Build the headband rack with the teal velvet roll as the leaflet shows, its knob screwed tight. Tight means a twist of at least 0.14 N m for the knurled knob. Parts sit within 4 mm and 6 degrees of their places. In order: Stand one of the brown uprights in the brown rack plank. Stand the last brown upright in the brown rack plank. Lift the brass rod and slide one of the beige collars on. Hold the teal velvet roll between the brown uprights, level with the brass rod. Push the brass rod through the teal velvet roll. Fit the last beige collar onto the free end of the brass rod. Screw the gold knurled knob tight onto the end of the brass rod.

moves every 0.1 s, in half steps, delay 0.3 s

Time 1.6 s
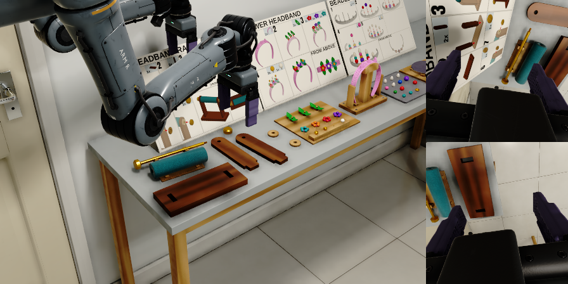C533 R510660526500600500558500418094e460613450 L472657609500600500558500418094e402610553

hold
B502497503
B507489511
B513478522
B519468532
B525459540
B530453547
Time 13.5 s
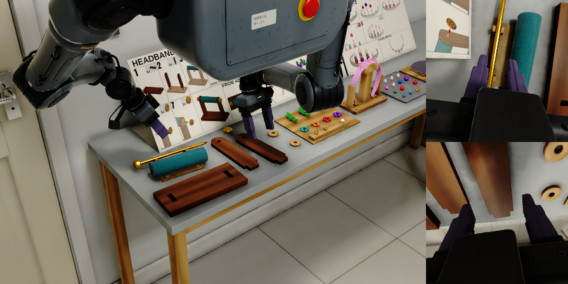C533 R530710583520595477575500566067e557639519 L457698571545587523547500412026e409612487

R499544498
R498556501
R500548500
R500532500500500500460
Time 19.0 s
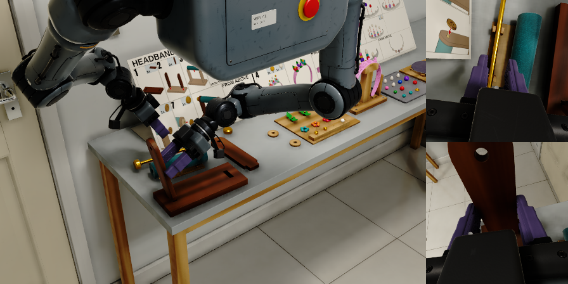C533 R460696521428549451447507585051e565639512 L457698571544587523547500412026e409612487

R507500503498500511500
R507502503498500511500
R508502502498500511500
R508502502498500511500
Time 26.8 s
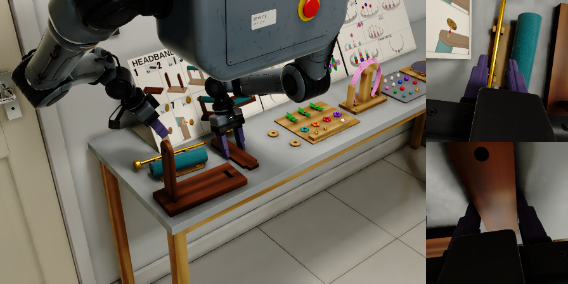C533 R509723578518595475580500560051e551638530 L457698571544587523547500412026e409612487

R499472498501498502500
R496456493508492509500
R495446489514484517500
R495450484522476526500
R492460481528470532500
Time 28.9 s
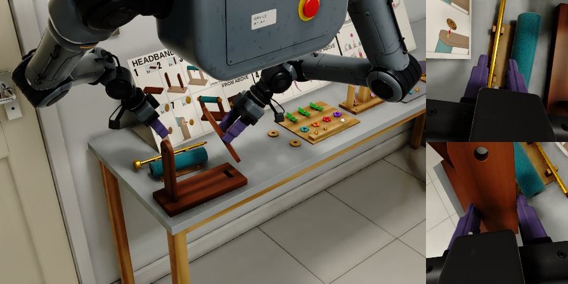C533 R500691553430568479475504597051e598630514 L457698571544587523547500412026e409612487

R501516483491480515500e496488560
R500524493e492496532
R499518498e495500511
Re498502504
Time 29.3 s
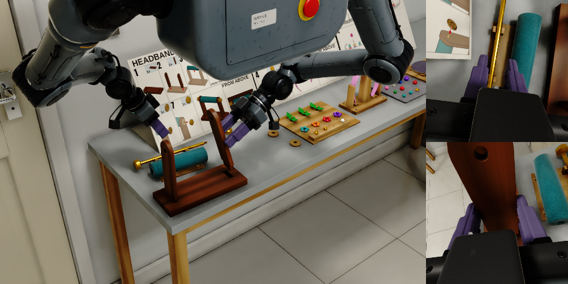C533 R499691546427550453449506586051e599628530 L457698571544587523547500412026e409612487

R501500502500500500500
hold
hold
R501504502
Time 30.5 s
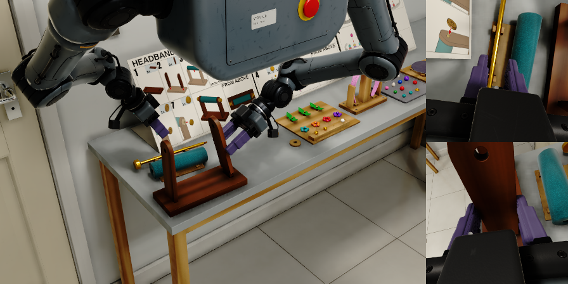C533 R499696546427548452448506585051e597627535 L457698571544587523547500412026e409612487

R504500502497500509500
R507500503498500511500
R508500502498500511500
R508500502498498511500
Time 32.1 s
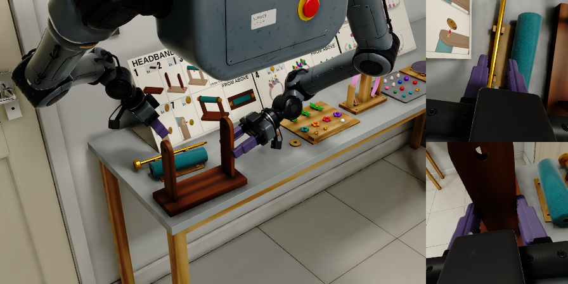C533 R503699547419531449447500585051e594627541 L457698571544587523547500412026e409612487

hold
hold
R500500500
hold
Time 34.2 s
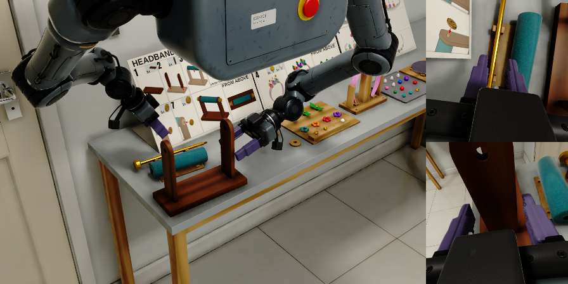C533 R505700548420531449447500585068e594627541 L457698571544587523547500412026e409612487

R549518573523500463483
R542524578527500458500
R542524578528500455500
R543524577528500455500
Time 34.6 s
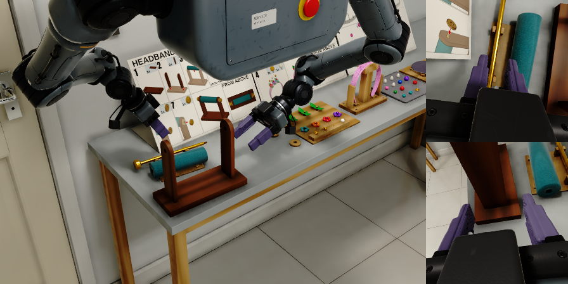C533 R515700559426548453447500585068e601622545 L457698571545586523547500412026e409612487

R545524576528500455500
R545522576528500455500
R546522577530500454500
R546520577530500454500
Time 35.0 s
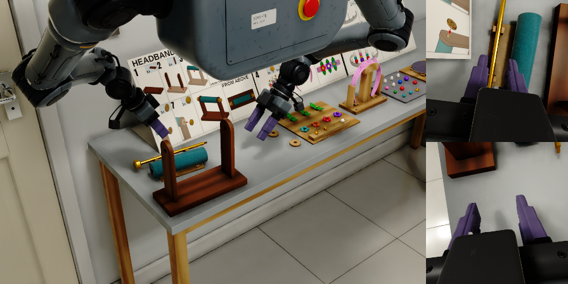C533 R524705576447578466447500585051e604616551 L457698571544587523547500412026e409612487

R545518576526500456500
R541514569524500460500
R533512557521500467500
R524508539515500476500
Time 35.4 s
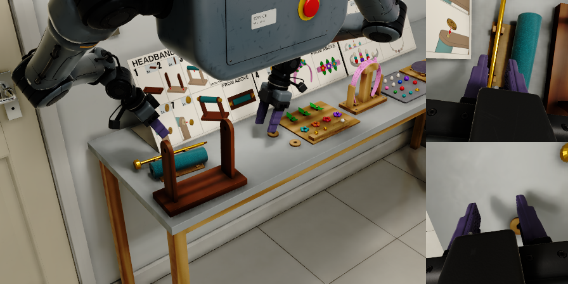C533 R535709593477596485447500585051e602613558 L457698571544587523547500412026e409612487

R515506523509500485500
R507502510
hold
hold
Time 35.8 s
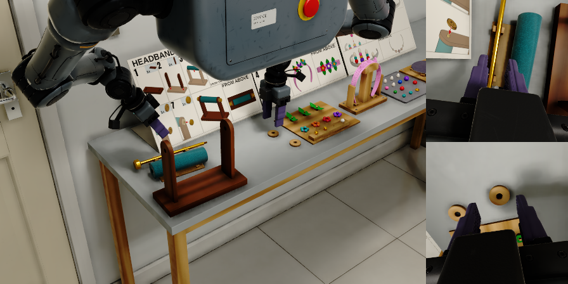C533 R541711604498600499447500585051e597613563 L457698571544587523547500412026e409612487

L500510500
R500502500 L498524501
R500512500 L499548498
R500524500 L499566498
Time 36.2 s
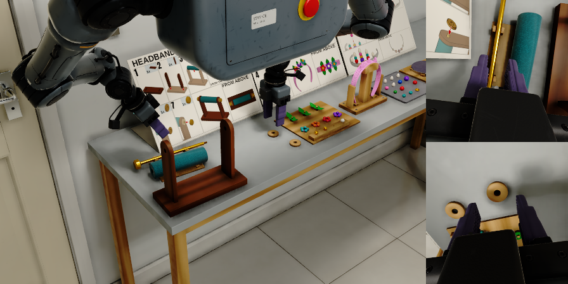C533 R542712605500600500447500585051e596613563 L457698571544587523547500412026e409612487

R499540498 L499574498
R502550499 L498570501
R500544500 L498552501
R501530502502500499460 L500532500501500502474
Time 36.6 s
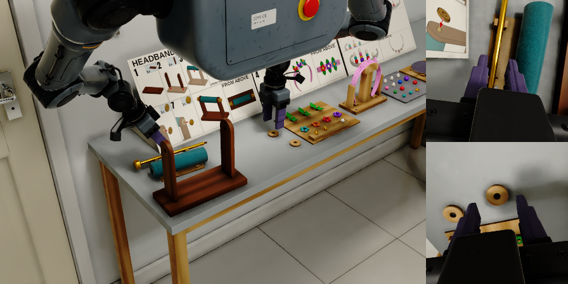C533 R542716605500600500447500585051e595614563 L457710571545586523546500411026e414614490

R498516501502500499460 L500516500
R499506498500500500460 L499508498
hold
hold
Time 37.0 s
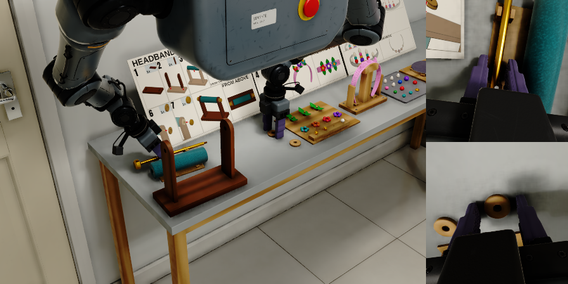C533 R542724605500600500447500585051e591616562 L457720571544586523546500411026e422616494

R501500502500500500460
hold
hold
hold
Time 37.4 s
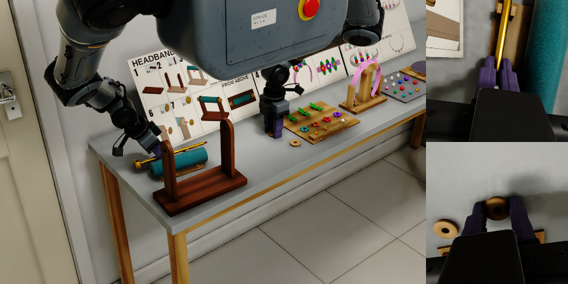C533 R542724605500600500447500585035e590617562 L456720571544587523546500411010e423616495

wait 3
R500488500 L501488502
R496474498498500504500 L500474500
R486462493493500514500 L501452494
R472458483484500527500 L505432489500498500500
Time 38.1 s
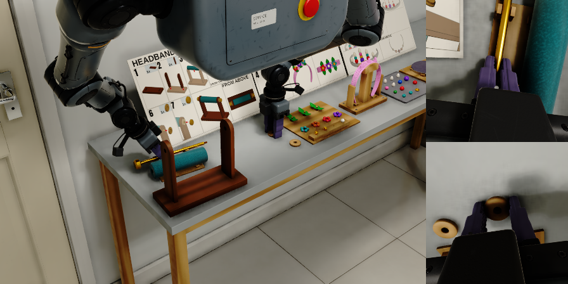C533 R542724605500600500447500585034e590617562 L456720571544587523546500411010e423616495

R463458477477498537500 L513422480500496500500
R456458474473500542500e505500497 L520420472499494498500
R452458472470500546500 L521422467499494498500
R450456471470500546500 L522420468501496497500
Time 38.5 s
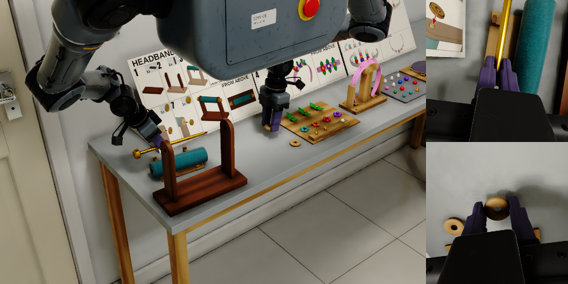C533 R538716603486599492447499585034e595614562 L457708569543587524548501412010e415615489

R451456473470500546500 L522424471502496499500
R452454474470500546500e483496518 L518434473500496500500
R455452475472500548500e484488527 L513452480
R457452475472500548500e474490529 L509470489499498498500
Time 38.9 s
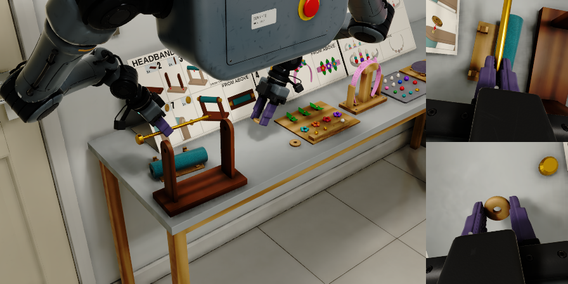C533 R527706596455585472447500585034e595614562 L462691562543587526552501414010e406615478

R457452475470500546500e460492531 L505484497
R456450474470500546500e451494535
R461452478473500542500e442494536 L500498500
R465456480475500538500e435492536
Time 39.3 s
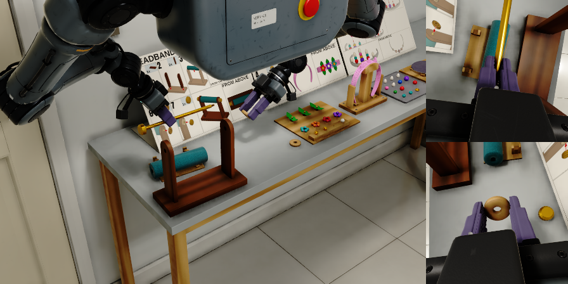C533 R517696591430556456447500585034e591613566 L465682558542587527554500416010e402614474

R467460483478500536500e438488534
R470462487482500534500e458488523
R478468488483500528500e477494513
R487478487487500520500e488500503 Le495494503
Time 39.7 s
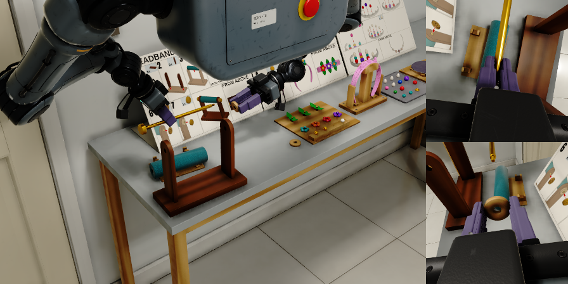C533 R509686586418523448447500585034e579612574 L465682558542587527554500416010e402614474

R494488492492500513500
R496494498
hold
hold
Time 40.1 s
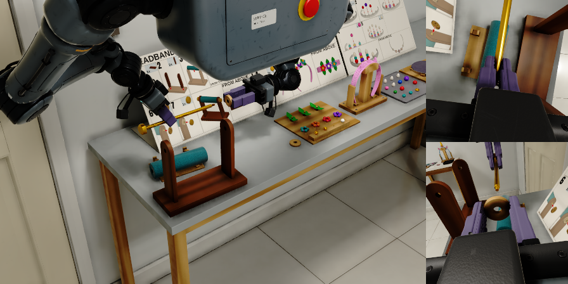C533 R505680583415501447447500585034e572610577 L465682558542587527554500416010e402614474

hold
R488500493
R475498483
R459498474e508516483
R452500472e516518477
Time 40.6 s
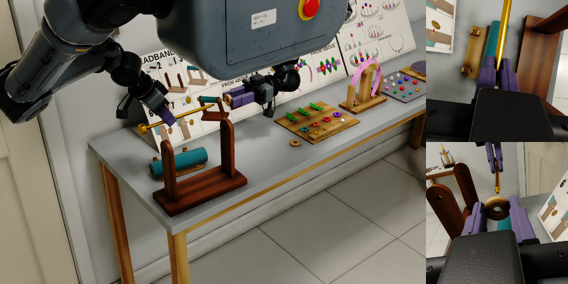C533 R505680583416500447447500584034e572610577 L465682558542587527554500416010e401613474

R461500478502500499500e516516480
R473500484e512512485
R478500488e507510488
R480500487e501510490
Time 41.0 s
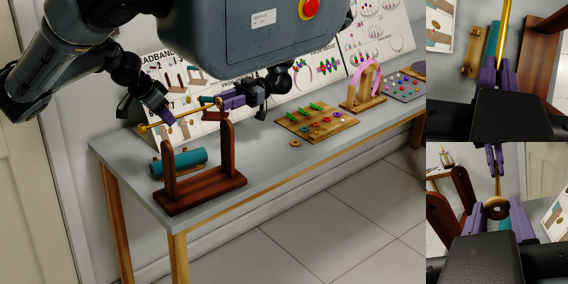C533 R497680578416500446446500584034e573613574 L465682558542587527554500416010e401613474

R478498485e498512489
R481500489e499510488
R488500493
hold
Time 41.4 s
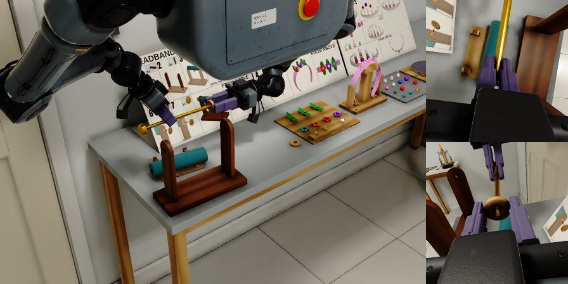C533 R491679575416500446446500584034e574616571 L465682558542587527554500416010e401613474

R500500500
hold
R500500500500500500518
hold
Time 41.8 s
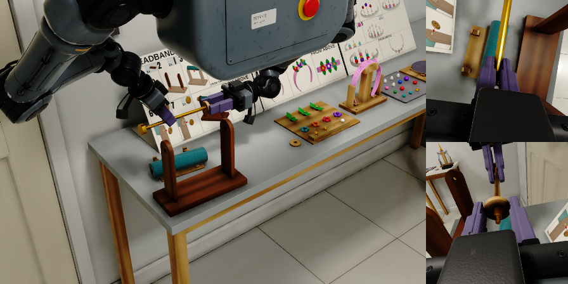C533 R489679573416500446446500584034e574617569 L465682558542587527553500416010e401613474

hold
hold
hold
hold
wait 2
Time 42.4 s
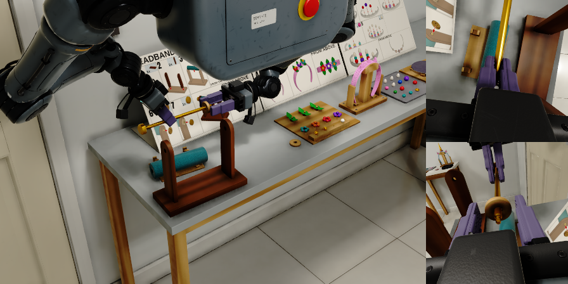C533 R489679573416500446446500584052e574617569 L465682558542587527554500416010e401613474

L488498493
L473498484
L447500468
R499502498500500500510 L428502452
R494506494502500496500 L412500436
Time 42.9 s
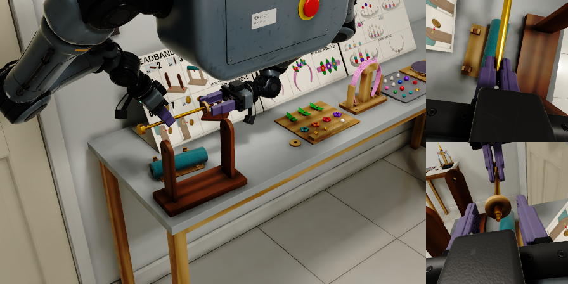C533 R489679573416501446446500584052e574617569 L463681557542587527554500416010e401613474

R490510492505500489500 L405500426
R482518488510502479500 L405502419
R476528485516502470500 L409502416
R469536482522502461500 L411502413
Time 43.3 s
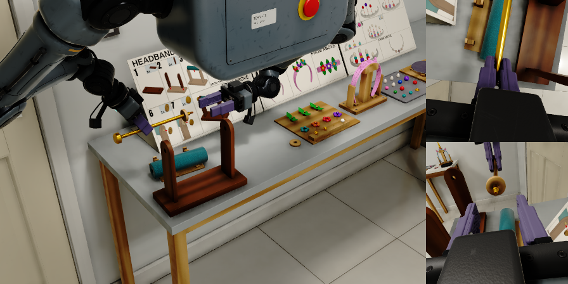C533 R488680573416503446446500584052e575617569 L447682546542587527554500416010e393610462

R463538481525504457500 L417502414
R463540481526504456500 L443502406
R465542480527504454500 L474502399
R468542480527504454500 L509502405
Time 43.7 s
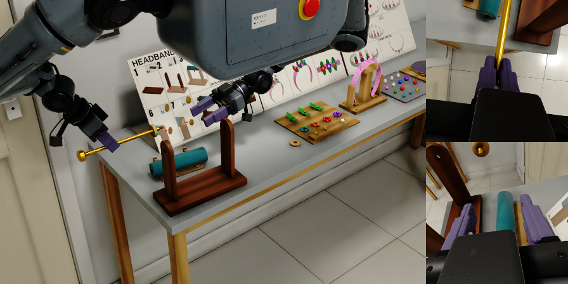C533 R482687569419530450448501585062e582620562 L427682527542587527554500416010e385601441

R468540480527504454500 L531502420
R469538482527504454500 L533502445
R469536482528502455500 L522500468
R474532486524502460500 L510498486500502500500
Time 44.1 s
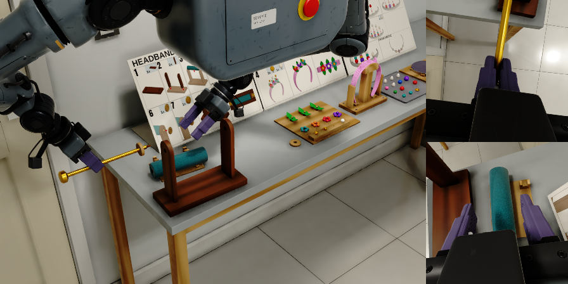C533 R474696564434565461451502587062e582622560 L424683506542587527554500416010e383591423

R478526488520502465500
R487518492515502476500
R491510494509502485500 L500500500
R499506498
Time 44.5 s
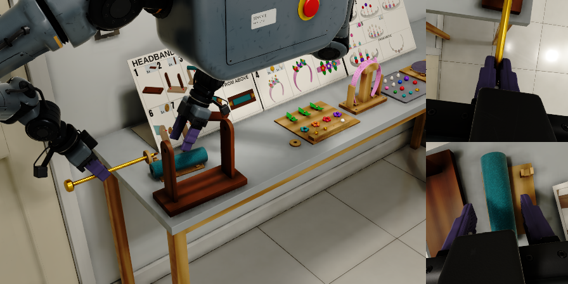C533 R468703561458588477453501588062e570625560 L428683500542587527553500415010e383588417

hold
hold
R500500500
R500502500
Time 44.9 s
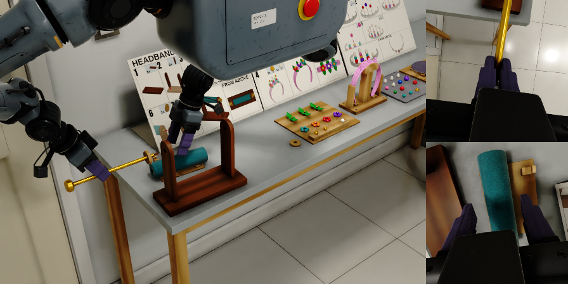C533 R466705560466593482454500589062e562626560 L428683500542587526553500415010e383588418

R499514498
R499528498
R500548500502500499500
R500562500
R499554498
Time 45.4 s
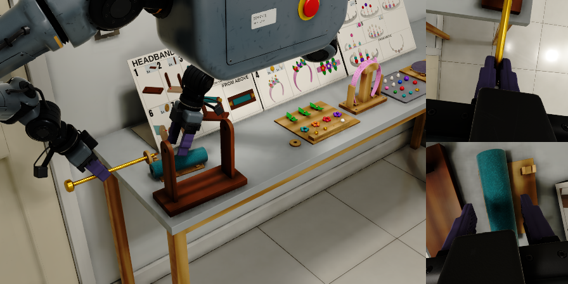C533 R466706560466593483454500589062e562626560 L428683500542587526553500415010e383588417

R500536500500500500460
R500518500500500500460
R501506502500500500460
R500502500
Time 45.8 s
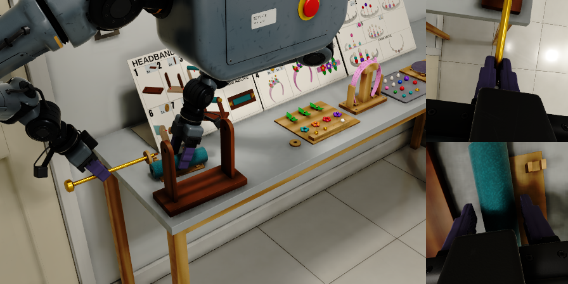C533 R466718560467593483454500589062e559627558 L428683500542587526553500415010e383588418

R500500500500500500460
R500500500500500500490
R500500500500500500490
R500500500500500500490
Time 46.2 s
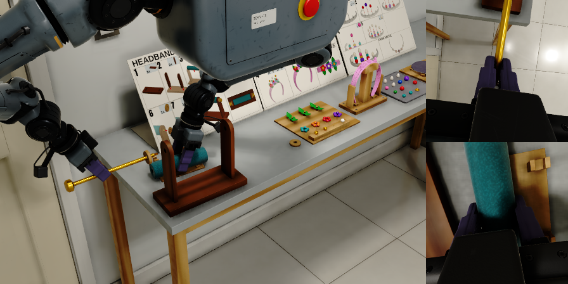C533 R466720560467593483454500589046e558628557 L428683500542587526553500415010e383588418

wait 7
R500488500
R502474499
R504450495500498500500
R506428487500496500500
R513410477500494500500
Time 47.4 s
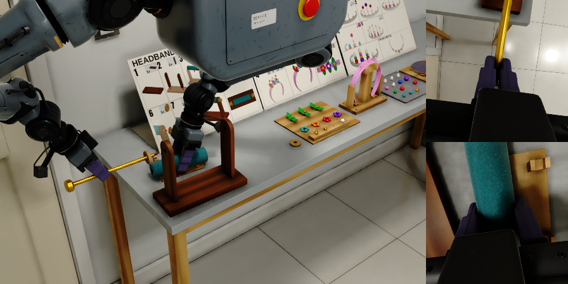C533 R466719560467593483454500589046e559627558 L428683500542587526553500415010e383588418

R518400466500492500500
R522398461500492500500
R522402461497492499500e517480525
R522414464e510468541
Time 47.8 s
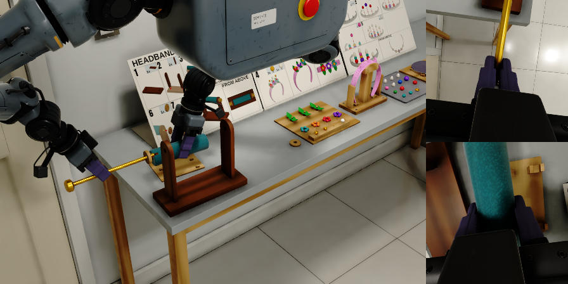C533 R468705557467593482452499587046e564626560 L428683500542587527553500415010e383588417

R520428468499496498500e508462548
R516452473e505470537
R510472482e503482522
R506486491e502492511
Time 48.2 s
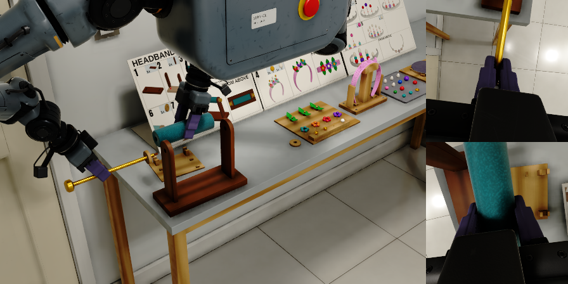C533 R473684548468593481447500585046e569621565 L428683500542587527553500415010e383588417

R501494497500500500500e501496504
hold
hold
R504504492
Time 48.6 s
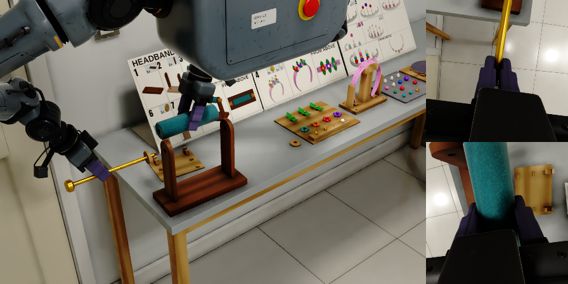C533 R476677544469593480446500584046e570617570 L428683500542587526553500415010e383588418

R510510486e509496503
R512512482e512492507
R511512481e514494503 L501498502
R517518472e519502492 L508498504
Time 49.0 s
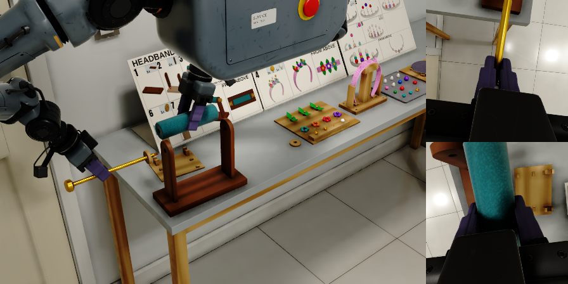C533 R476677544469593480447500585046e570617570 L428683500542587527553500415010e383588418

R523524466 L517498508
R521520470 L522500512
R513514477 L522500515
R507508488 L520498513
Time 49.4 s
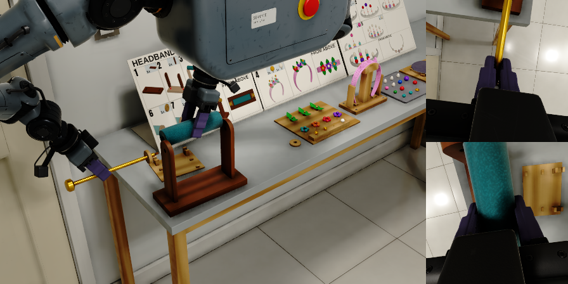C533 R479680539469593480447500585046e573616570 L429683500542587527553500415010e383588418

L520498513
L520498513e500510514
L522498515e500510514
L524500515e503516515
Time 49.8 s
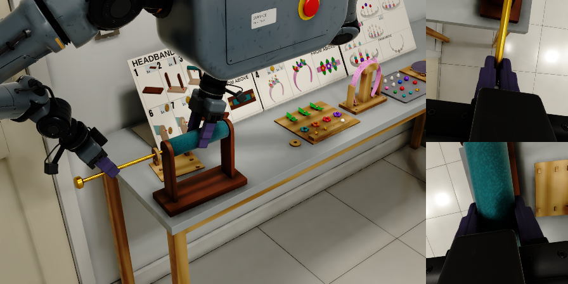C533 R482684534469593480447500585046e576618568 L434683503542587526553500415010e384592420

L529500519e505520518
L545498528
L558498536
L564498539
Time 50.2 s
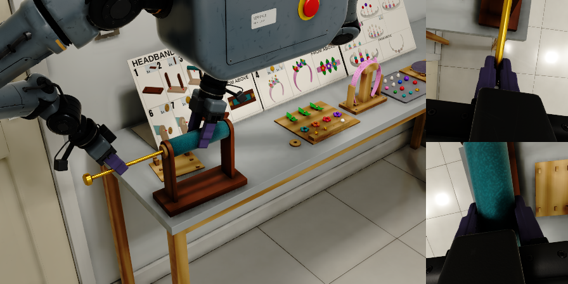C533 R483684534469593480447500585046e576618568 L439683506542587526553500415010e384594423

L560498537
L543498529
L527498518
L513498508
